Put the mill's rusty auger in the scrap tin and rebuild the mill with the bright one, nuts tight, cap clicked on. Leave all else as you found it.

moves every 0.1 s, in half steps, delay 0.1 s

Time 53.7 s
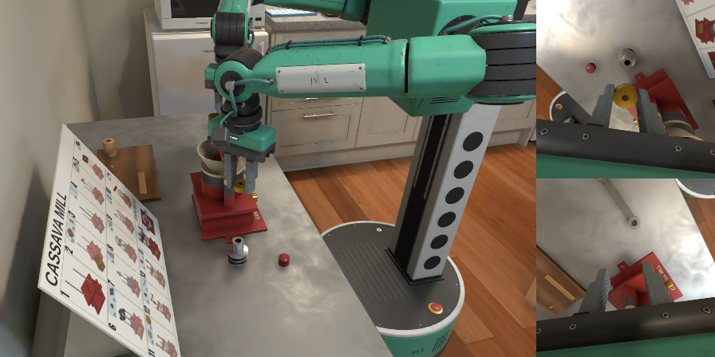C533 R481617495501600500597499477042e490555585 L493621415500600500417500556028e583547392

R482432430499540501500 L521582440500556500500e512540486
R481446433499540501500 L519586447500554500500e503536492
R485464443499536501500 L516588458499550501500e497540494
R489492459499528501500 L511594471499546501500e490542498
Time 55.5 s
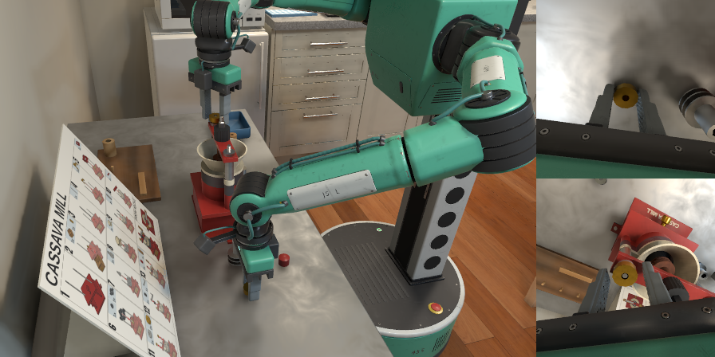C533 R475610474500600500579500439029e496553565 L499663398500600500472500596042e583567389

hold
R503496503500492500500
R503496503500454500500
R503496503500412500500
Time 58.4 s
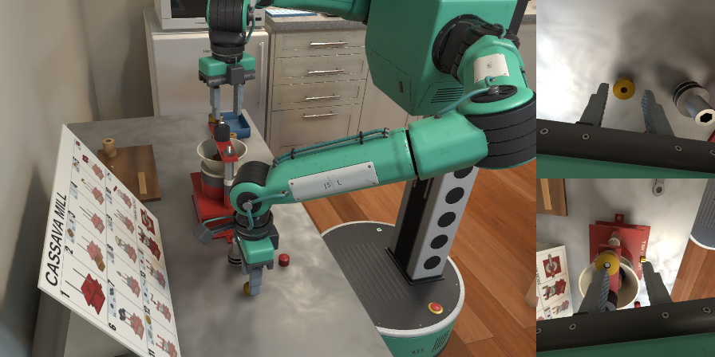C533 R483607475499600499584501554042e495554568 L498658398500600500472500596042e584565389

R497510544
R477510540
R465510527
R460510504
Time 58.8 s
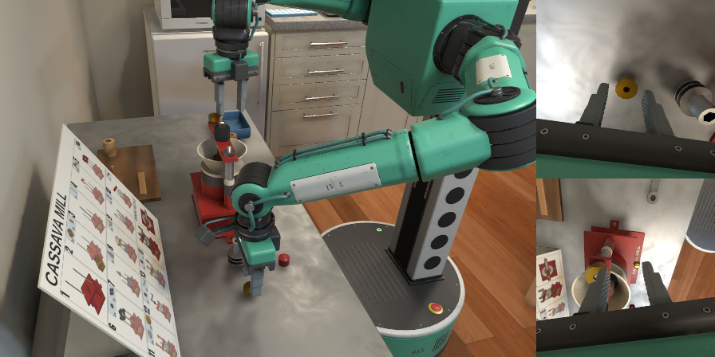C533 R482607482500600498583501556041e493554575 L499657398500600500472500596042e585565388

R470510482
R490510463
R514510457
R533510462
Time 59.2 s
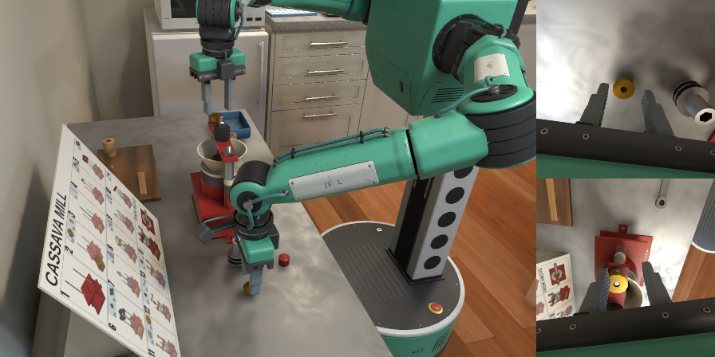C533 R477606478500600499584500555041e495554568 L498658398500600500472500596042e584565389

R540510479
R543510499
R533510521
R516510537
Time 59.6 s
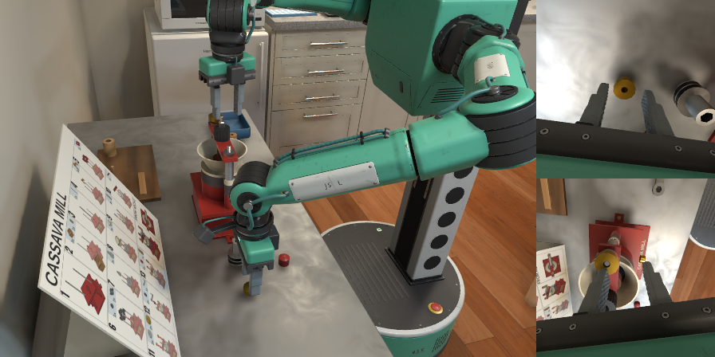C533 R483606475499600499584501554042e495554568 L498658398500600500472500596042e585565389

R494510544
R476510542
R465510524
R462510503
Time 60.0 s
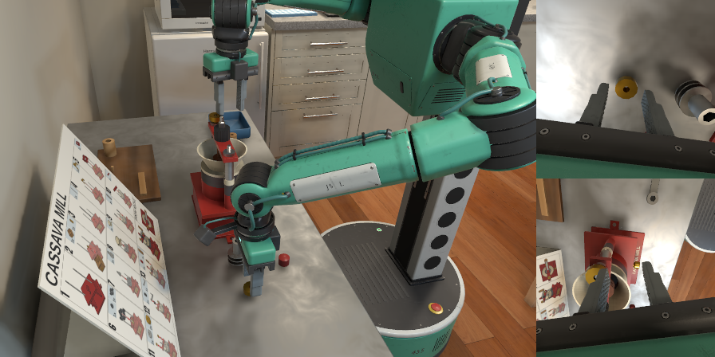C533 R482606482500600498583501556040e493554575 L499657398500600500472500596042e585565388

R471510480
R490510463
R514510457
R534510463
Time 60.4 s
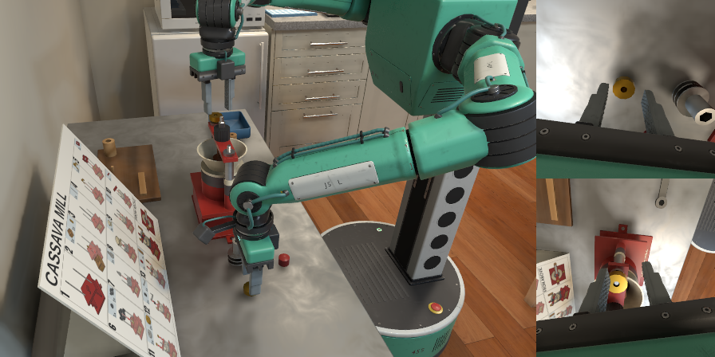C533 R477606478500600499584500555041e495554568 L498657399500600500472500596042e584565389

R540510479
R543510499
R532510520
R516510537
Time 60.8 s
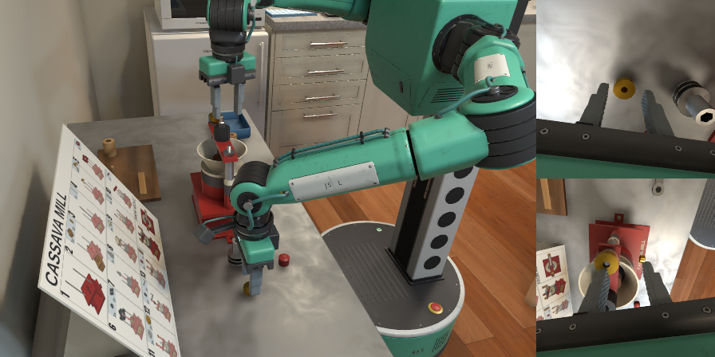C533 R483606475499600499584501554042e495554568 L498658398500600500472500596042e585565389

R497510544
R476510542
R464510525
R462510503
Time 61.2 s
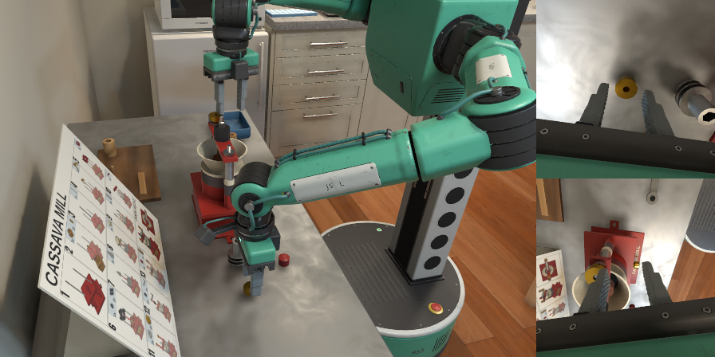C533 R482606482500600498583501556041e493554575 L499657398500600500472500596042e585565388

R471510480
R489510461
R514510457
R533510462
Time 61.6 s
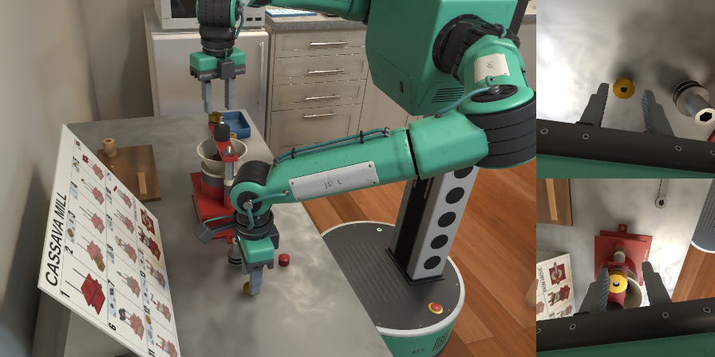C533 R477606478500600499584500555041e495554568 L498657398500600500472500596042e584565389

R540512479
R541512500
R532510520
R516510537
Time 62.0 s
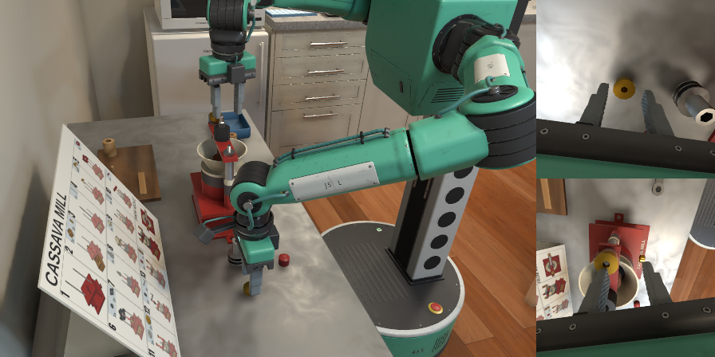C533 R483606475499600499584501554042e495554568 L499658398500600500472500596042e585565389

R497510544
R476510542
R464510525
R462510503
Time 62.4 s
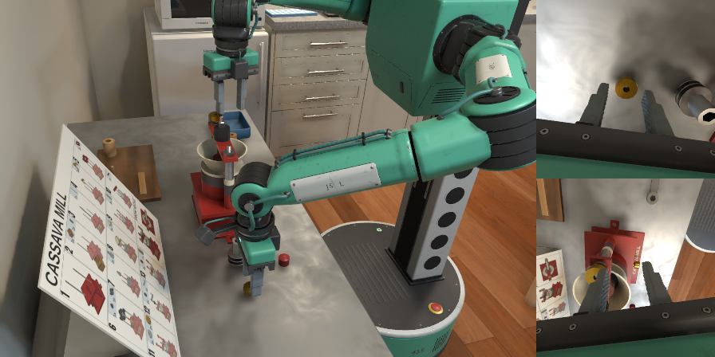C533 R482606482500600498583501556041e493554575 L499657398500600500472500596042e585565388

R472510482
R494510464
R510512466
R512512481
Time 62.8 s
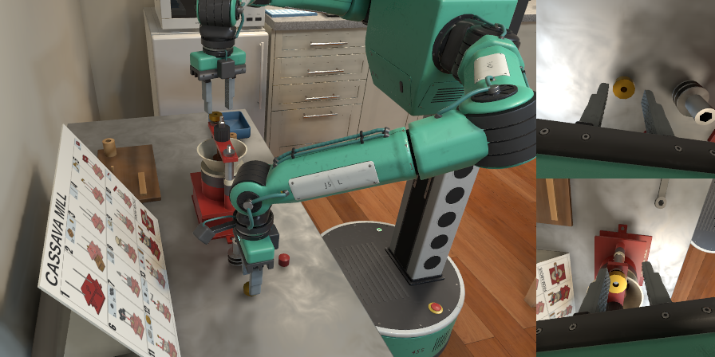C533 R477606478500600499584500555041e495554569 L498657399500600500472500596042e584565389

hold
hold
hold
R516512485
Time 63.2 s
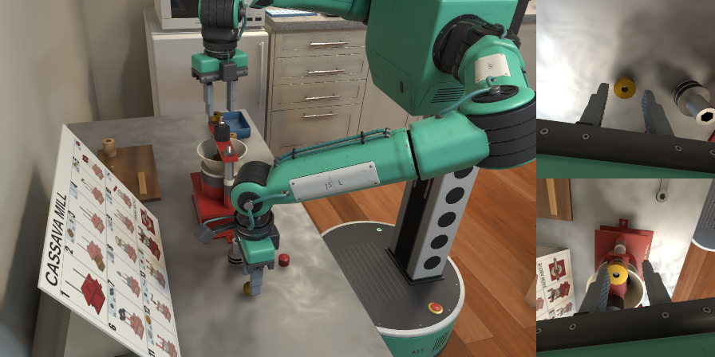C533 R478606477500600499584501555041e495554568 L499657398500600500472500596042e584565389

R532512476
R540512487
R538512509
R524512529
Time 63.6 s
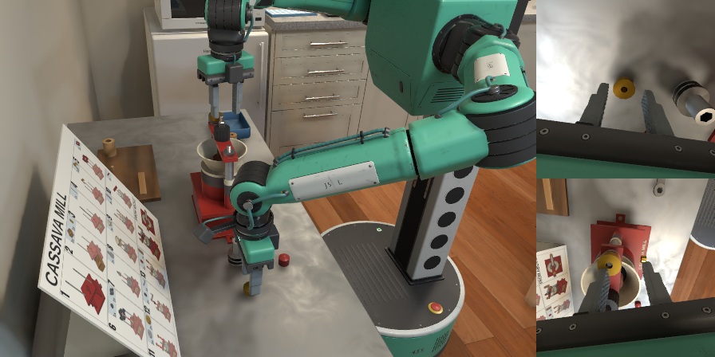C533 R483606475499600499584501554042e495554568 L498658398500600500472500596042e585565389

R507512543
R486512543
R469512534
R463512513
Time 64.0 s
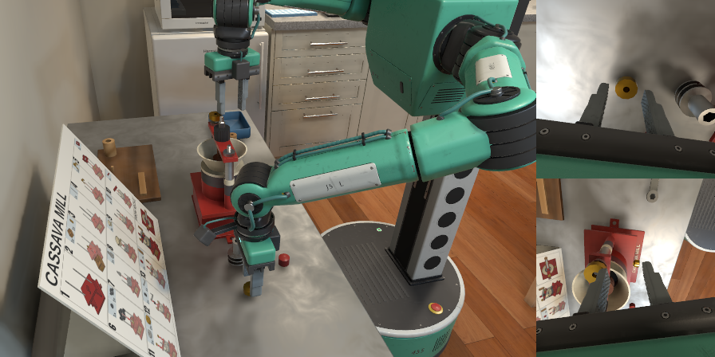C533 R482606481499600498583502555041e493554575 L499657398500600500472500596042e585565388

R463512493
R479512471
R500512459
R524512458
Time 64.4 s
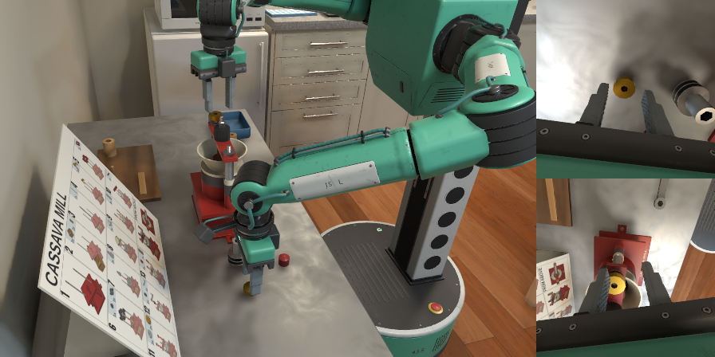C533 R476606480500600499584501555041e494555571 L499657398500600500472500596042e584565389

R539512469
R543512490
R538512511e495500513
R524512529
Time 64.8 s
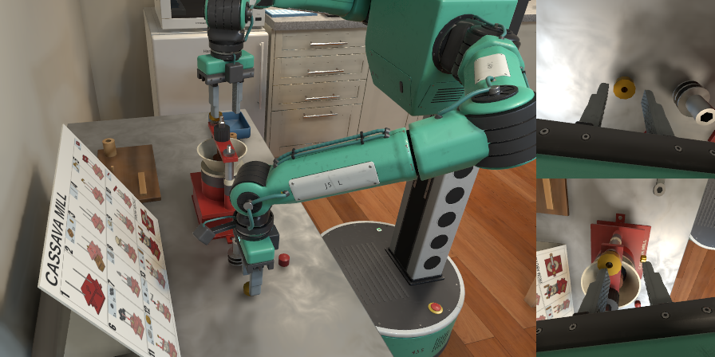C533 R483605475499600499584501554042e495553568 L498658398500600500472500596042e584565389

R507512543
R484512547
R466512540
R455512519
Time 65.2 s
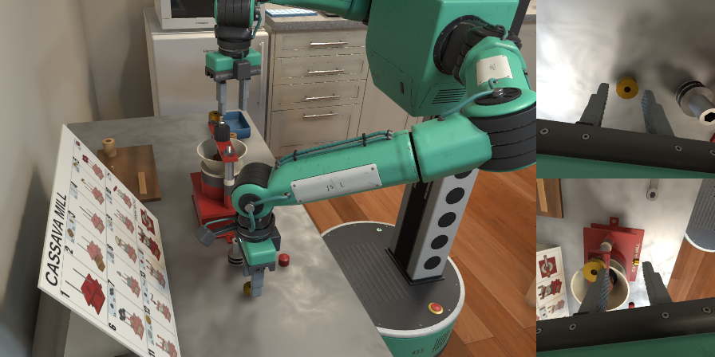C533 R483606481499600498583502556041e493553575 L499657398500600500472500596042e585565388

R459512494
R479512471
R502512458
R524512458
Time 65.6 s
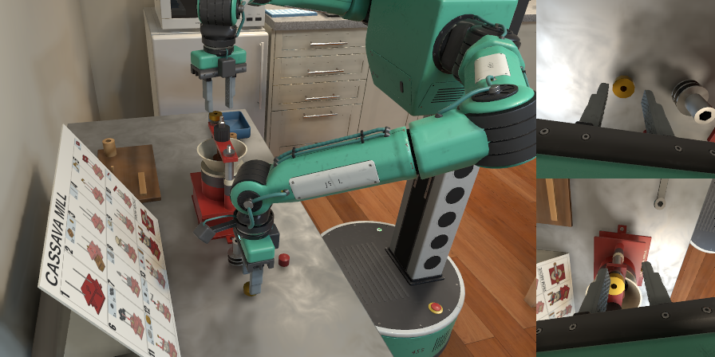C533 R476605479500600499584501555041e495554569 L498657399500600500472500596042e584565389

R541512470
R546512493
R540512517
R521512538
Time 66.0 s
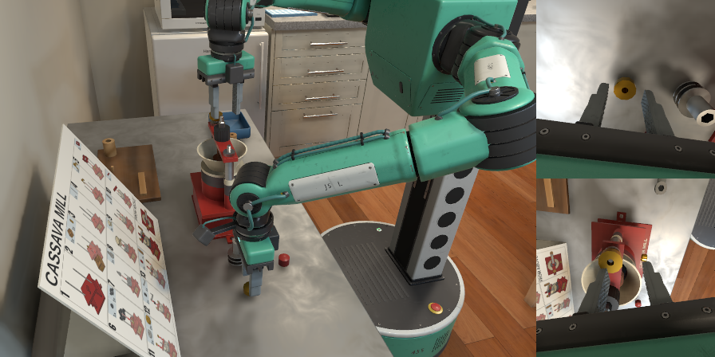C533 R483606474499600499584502555042e495553567 L499658398500600500472500596042e585565389

R502510547
R480510546
R463510537
R458510514
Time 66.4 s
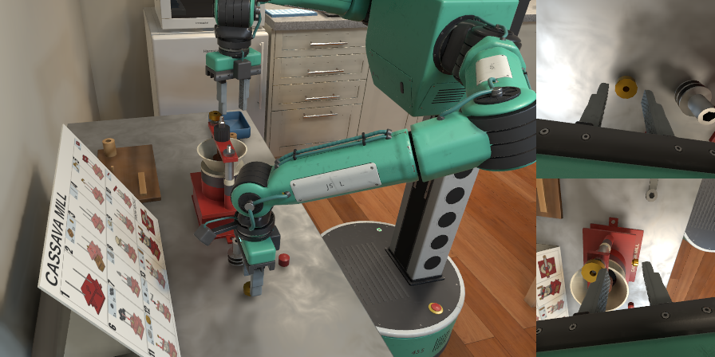C533 R483605481499600498583501556040e493553575 L499657398500600500472500596042e585565389

R464510490
R484510471
R504508463
R511500474
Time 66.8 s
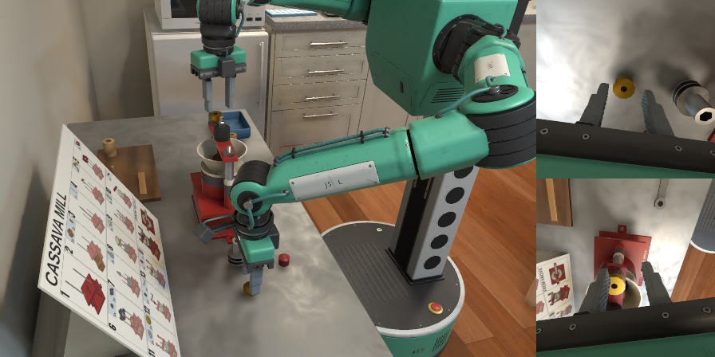C533 R477605479500600499584501555041e495554569 L498657398500600500472500596042e584565389

R508492488
R495490494
R486492494
R490504495
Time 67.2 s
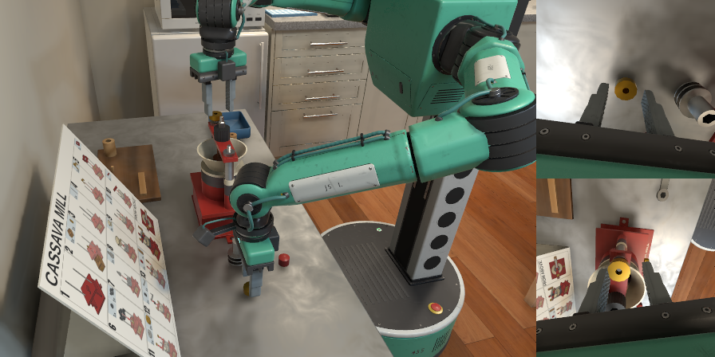C533 R476605475500600500584500555041e496554566 L499658398500600500472500596042e585565388

R497514500
R501516501
R503514503
R503508503
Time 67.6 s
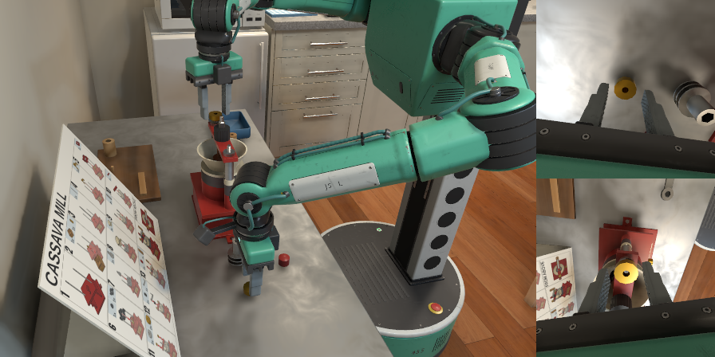C533 R475607474501600500583500555041e496555565 L499658398500600500472500596042e585565389

R500502503
R500500503
R503500503500500500460
R503498503500500500460
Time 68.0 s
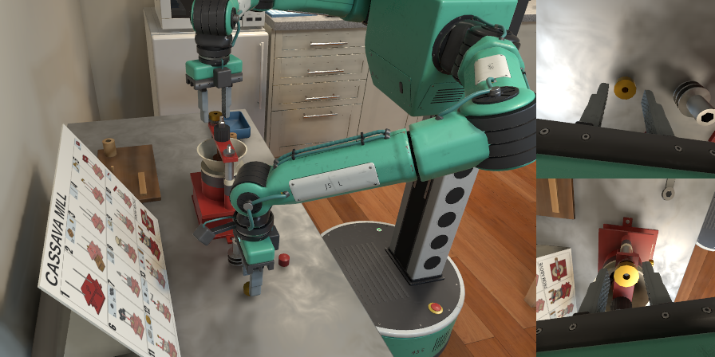C533 R475609474501600500584500555041e496556565 L499658398500600500472500596042e585565389

R501498504500500500469
R500498503
hold
hold
R500498503499454501500
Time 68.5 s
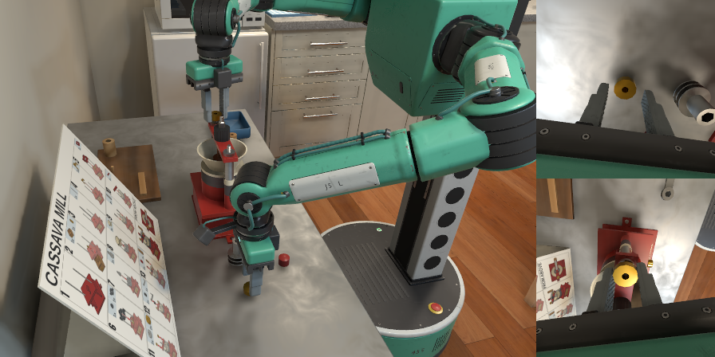C533 R475609474501600500583499555028e496556565 L499658398500600500472500596042e585565389

R500496503499408501500
R500496503500394500500
R500496503501392501500
R500496503501390501500
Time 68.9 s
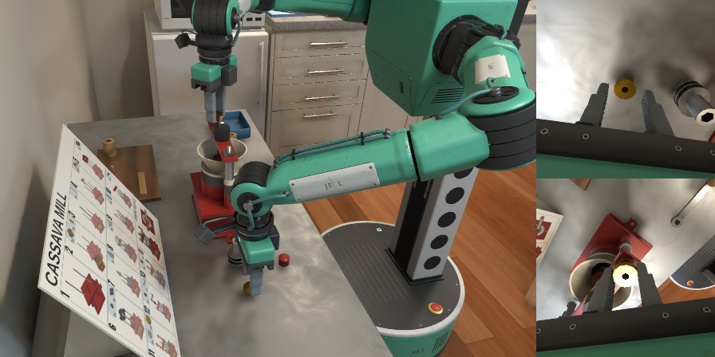C533 R475608475500600500524500597027e496557565 L499658398500600500472500596042e585565389

R501496501500390500500
R501496501500392500500
R501496501500392500500
R501496501500392500500
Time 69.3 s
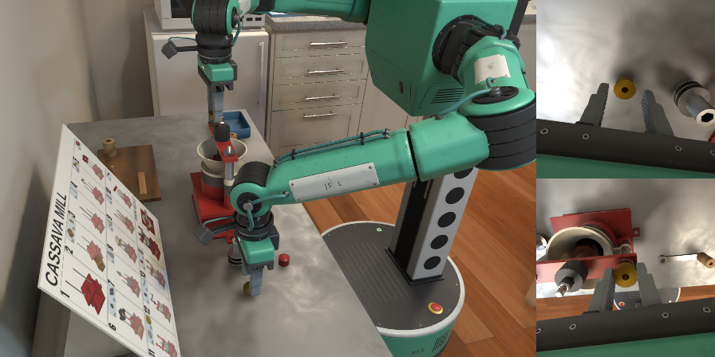C533 R475608474500600500445500584027e496558565 L499658398500600500472500596042e585565389

R501496501500400500500
R501496501500436500500
hold
hold
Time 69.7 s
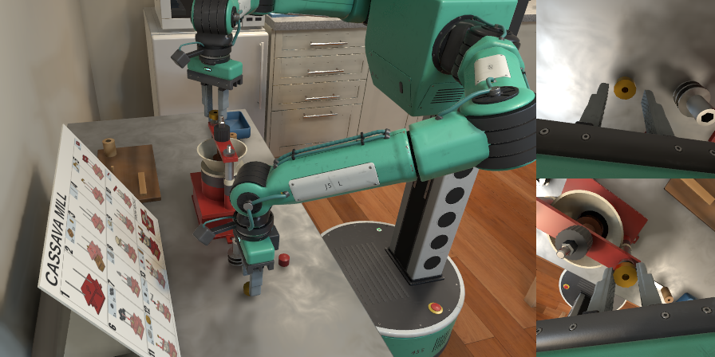C533 R475608474501600500413501549027e496558565 L499658398500600500472500596042e585565389

hold
R501480504499504501500 L503470503500512500504
R501462507499510501500 L501442504500524500500e507480499
R499462517500520500500 L500416511499536501500e510470499
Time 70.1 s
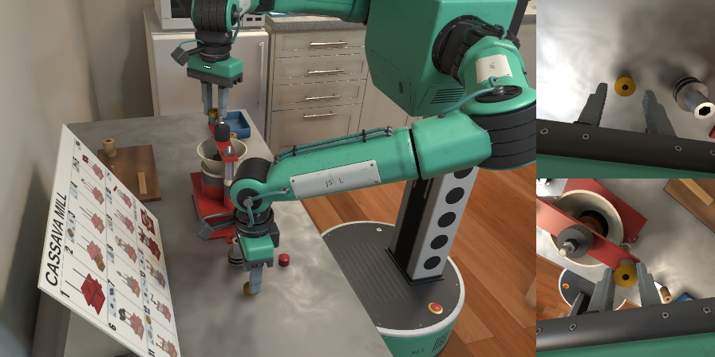C533 R475605475500600500413500550027e496558565 L499654398500600500478500598046e585564388

R499476531500530500500 L498404518500544500500e508470500
R495502554500544500500 L493398525500550500500e503468503
R493528572500556500500 L492402532500552500500e493466507
R491552579500556500500 L490408545500550500500
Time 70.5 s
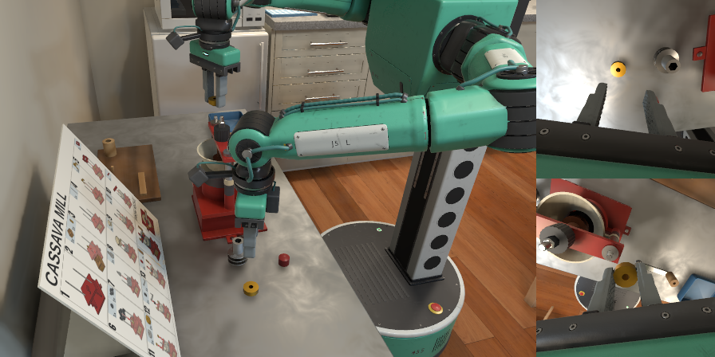C533 R474605485500600500434500576027e492556576 L497631403500600500517500599046e588555388

R491566576500550500500 L485412555500550500500
R493576563500544500500 L482422563499548499500
R494584552500538500500 L480430573499546499500
R496592542500528500500 L477442581500544500500e455470525
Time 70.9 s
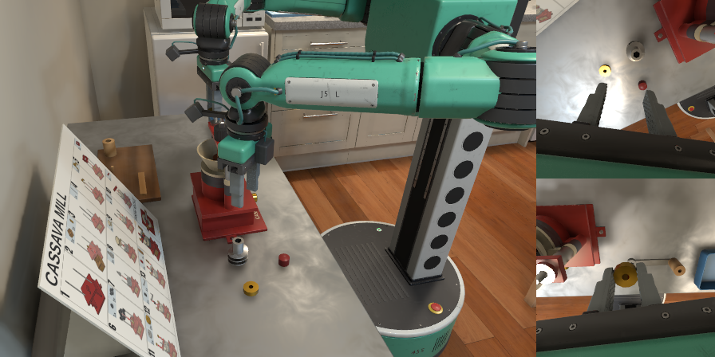C533 R472622499500600500464500593027e488565590 L493614416500600500551500586046e583549391

R497594532500516500500 L475450585500544500500e451470529
R500598524 L475456591500546500500e449476531
R499598517 L474464592500548500500e446482533
R501596510499500501500 L472472594500556500500e442486537
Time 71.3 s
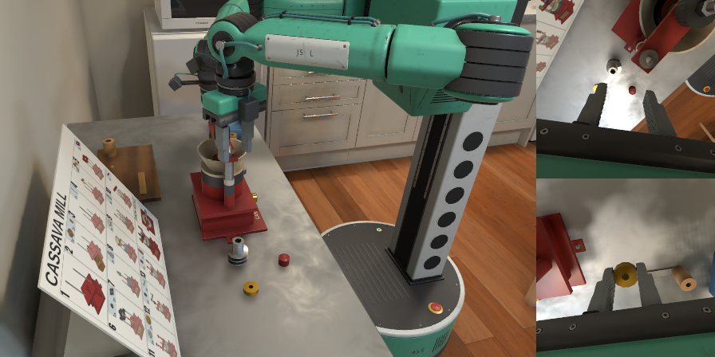C533 R472643504500600501471500596027e488576594 L487604436500600500578500563046e573544398

R501590507 L474480590500558500500e440492539
R501572504 L480496573500546500500e451500532
R501552501 L485514552501530501500e464506523
R503532500 L493532528501518501500
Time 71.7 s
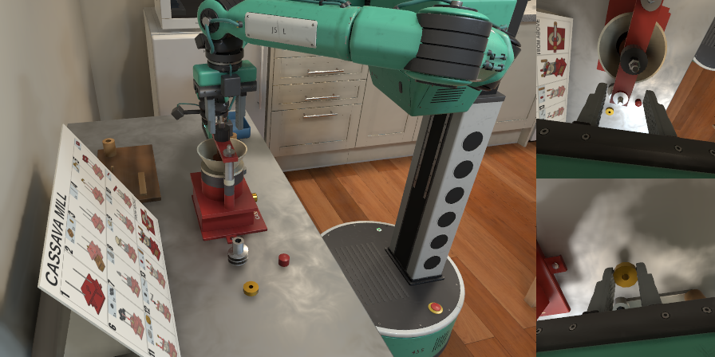C533 R472660505500600500471500596027e489584593 L482604451500600500595500532046e563542404

R501518501 L500540511500510500500
R501508501 L501542504
L503538503
L501522501
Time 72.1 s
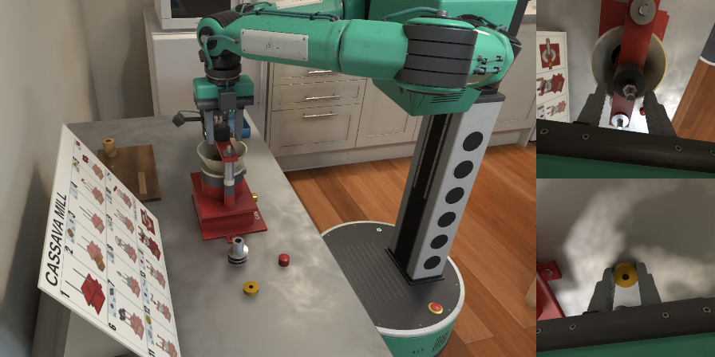C533 R472662505500600500471500596027e489586593 L482613453500600500596500528046e561547404

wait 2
L501498501
L501498501
hold
R500500503500500500515 L501498501500500500460
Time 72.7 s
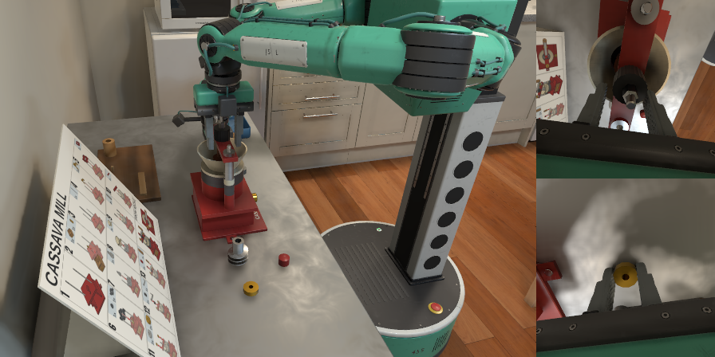C533 R472662505500600500471500596027e489586593 L482614453500600500596500528046e561547404

L501498501500500500460
L501498501499500501464
R503498503
L501496501500500500500
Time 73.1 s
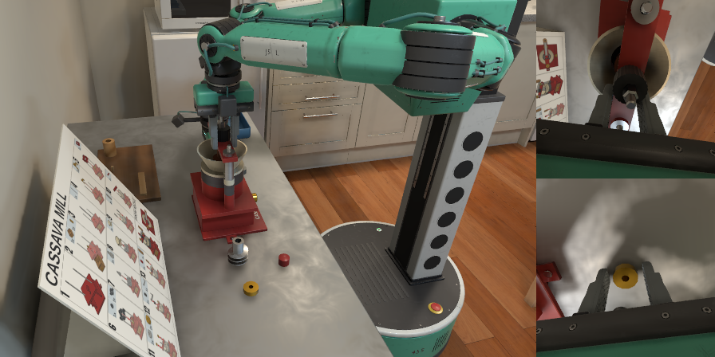C533 R471663505500600500471500596042e489586593 L482614453500600500596500528029e561547404

L501486501
L503474503
L501460504e500482506
R503492503500500500497 L501454504e501476507
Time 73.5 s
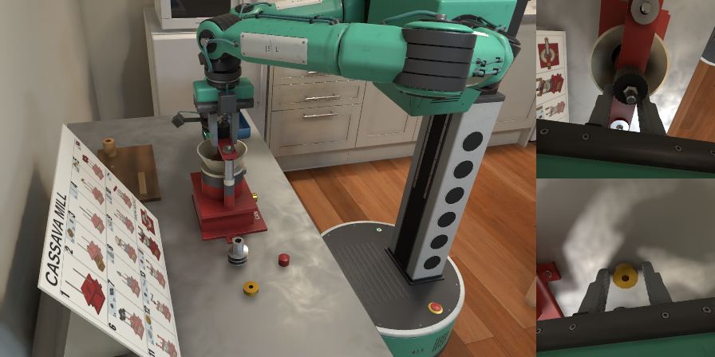C533 R471663505500600500471500596042e489586593 L482610452500600500596500528030e562545404

R503474503 L503452503
R501450501 L503450503
R500424500 L503450503
R503404500 L503450503
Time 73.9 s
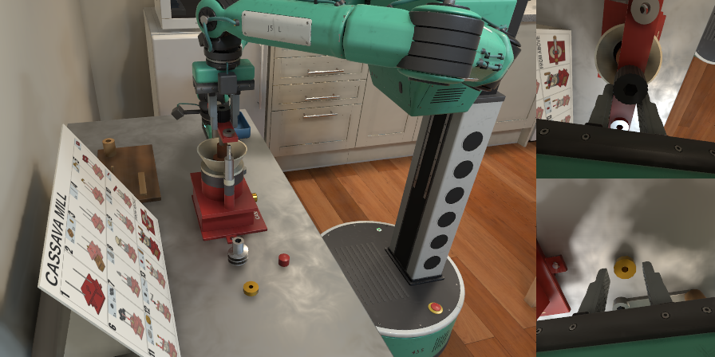C533 R471653505500600500471500596039e488581594 L482600452500600500596500528030e563541405

R503392497 L501448499
R504390496 L502446490
R505392490 L505452470e513486496
R505394487 L508466449e520492489
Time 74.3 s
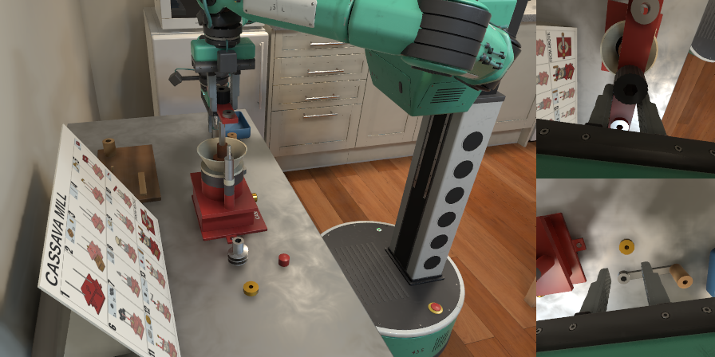C533 R472630503500600500471500596039e488569594 L482590449500600500596500528030e565538405

R506394483e505444479 L507484431e523508481
R507394478e507444472 L507500420e528516477
R508398471e510448464 L509512418e524520478
R510398464 L509516418e522520480
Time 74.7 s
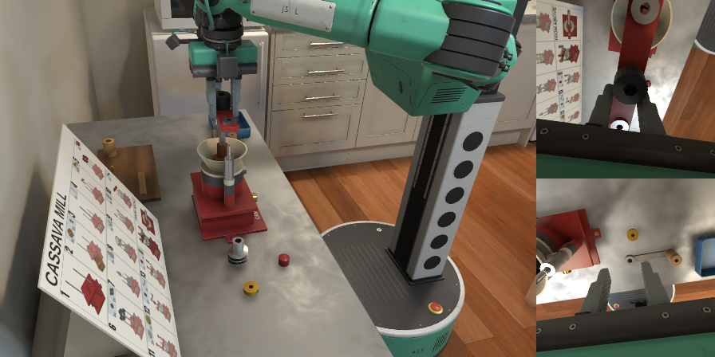C533 R473607498500600500471500596039e489556589 L483590432500600500596500528030e571540400

R512402457 L507522420e519520482
R513410450 L507524422e518522484
R515420437 L509526424e516522485
R517430424 L507530425e518522487
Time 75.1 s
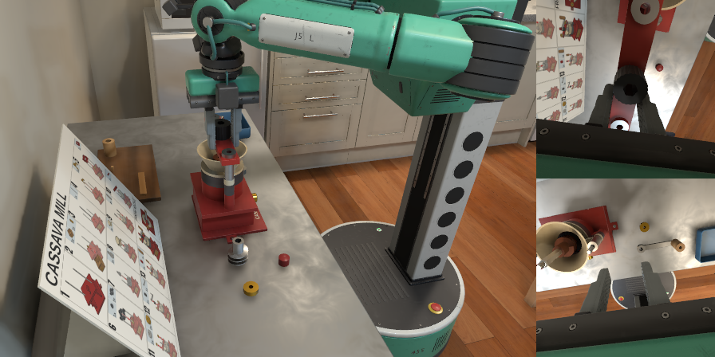C533 R475587486500600500471500596039e494546576 L485596414501600500596500528030e577544395

R520448416 L507536428e512522489
R520470416 L507542431
R517496427 L507548437
R512524440 L505552441
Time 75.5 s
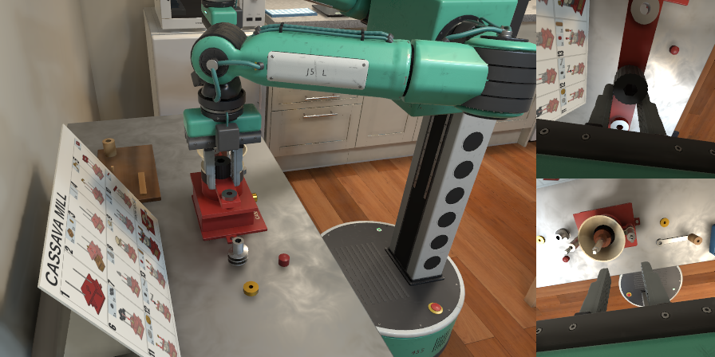C533 R478580469500600500471500596039e502542560 L486605399501600500596499528030e579548393

R510556455497502500500 L505556449
R508582468 L505562452500500503500e499526496
R505596482 L504568458
R505596490 L506570465
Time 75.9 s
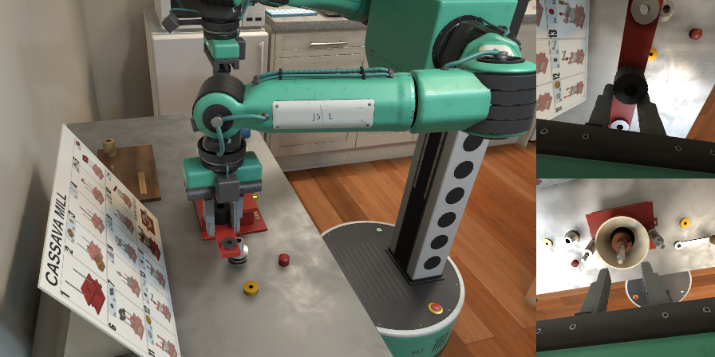C533 R480597459501600500472500596039e506552548 L486622386500600500596500528030e580556391

R503586497 L504574472
R504576502 L504576478
R503564503 L502576482e479530506
R501552504 L502578487
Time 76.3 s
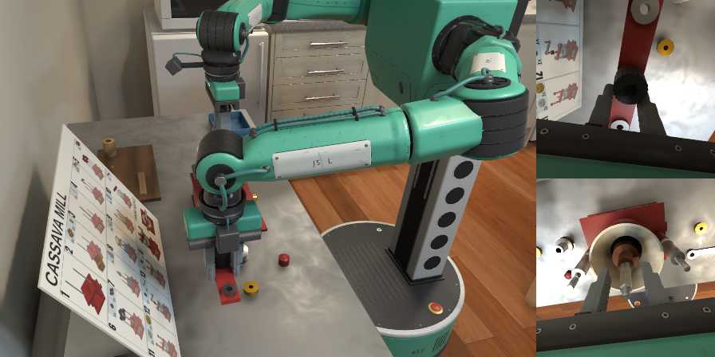C533 R480615458501600500472501596039e504561548 L487640380500600500596500528030e579563391

R501528504 L502578493
L504578496
R503498503 L501562499
L501548501
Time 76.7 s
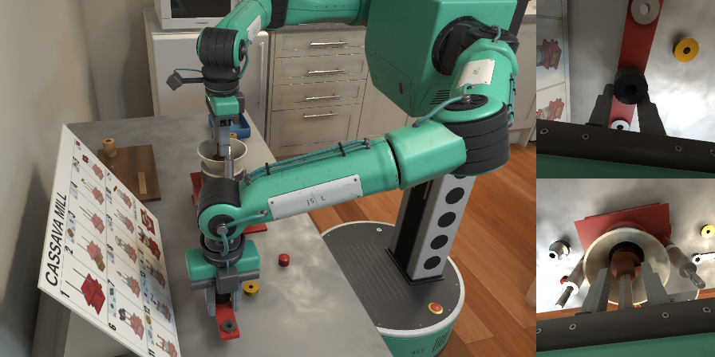C533 R480619458500600499472501596039e504563549 L487657378500600500596500528030e576571392

L501530504
L503518503
Le486504508
hold
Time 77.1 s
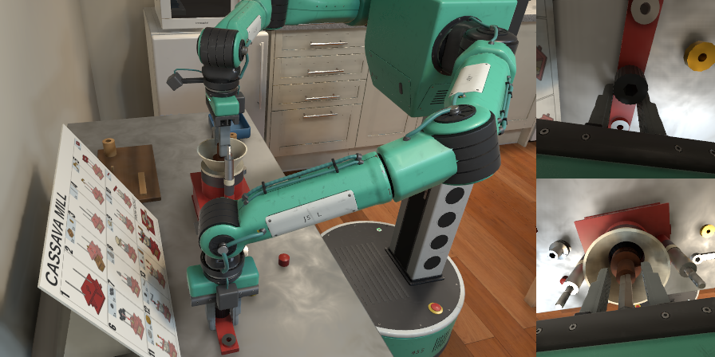C533 R480619458500600499472501596039e504563549 L487663379500600500596500528030e574574393

hold
R503496506500498500500
R503496506500498500461 L501498501500500500516
hold
hold
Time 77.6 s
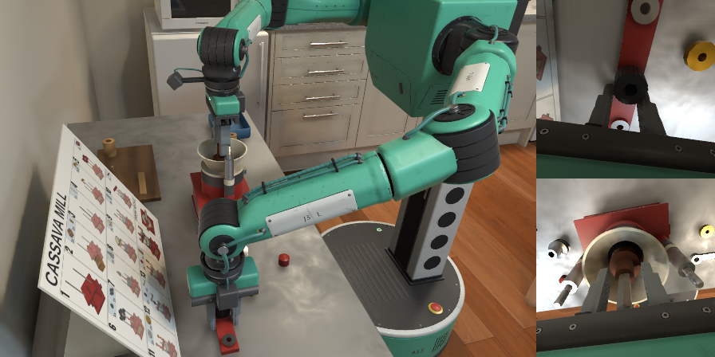C533 R480618458501600500471501596029e504563549 L487663379500600500596500528045e574574393

L503498503
R503496503 L503494503500500500494
R503484503 L503476503
R501468504 L501452504
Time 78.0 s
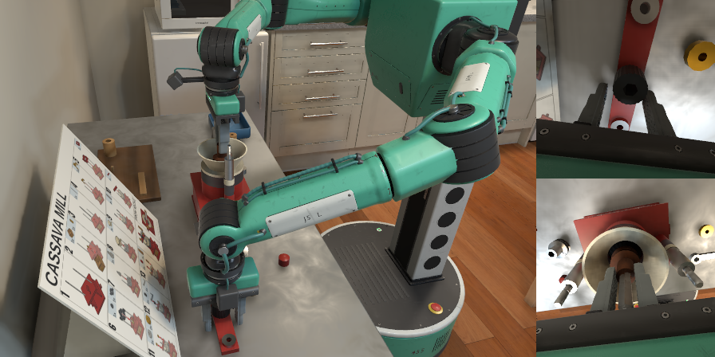C533 R480618458501600500471500596022e504562549 L487662379500600500596500528040e575573393

R501450504e506492492 L504426510500502500500e507466496
R504436504e510468490 L505410520500504500500e512458492
R504432504 L507416540500504500500e510462496
R501430504 L509430557500504500500e513470496
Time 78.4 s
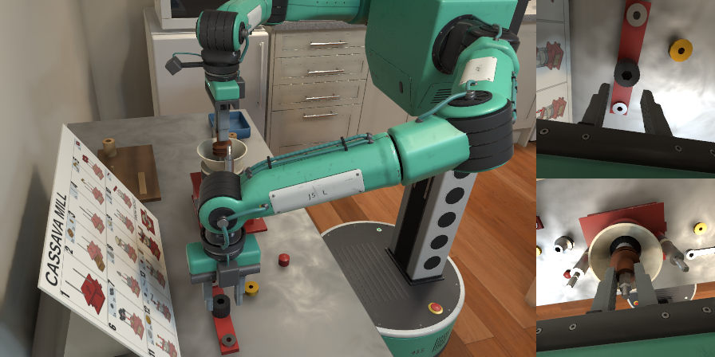C533 R480607458501600500471501596022e505556549 L487646382500600500597500526040e579565391

R501432504 L510452575
R501434501 L512472592500504500500
R503434503 L514490601
R503436506 L514504601501504499500e488496505
